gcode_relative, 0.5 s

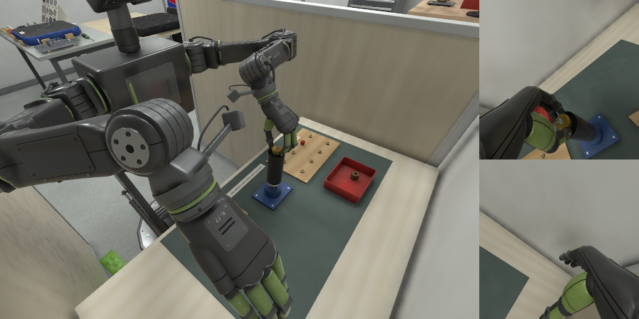R 653 -244 310, 0 0 -100, 100 0 0, 96, tips 15 -12 123, 21 106 124, 4 106 125, -13 107 122, -28 104 102. L 480 116 207, -1 0 -100, -100 5 1, 19, tips 19 -29 123, 23 -65 125, 5 -61 123, -10 -41 57, -22 -41 51. Base. Camera 739 -344 645, -49 55 -68, 77 64 -3

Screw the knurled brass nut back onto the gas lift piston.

T1 G91 G1 X0.3 Y0.7 Z0.0
T2 G91 G1 X0.2 Y-0.4 Z0.6 A-0.5 B-0.2 C-17.3 S3.0
T2 M100 (thumb) -3.8 0.2 0.7
T2 M100 (index) 0.5 1.0 -1.0
T2 M100 (middle) -0.2 -1.7 0.3
T2 M100 (ring) -0.7 -1.6 -1.7
T2 M100 (little) -0.6 -1.6 -1.4
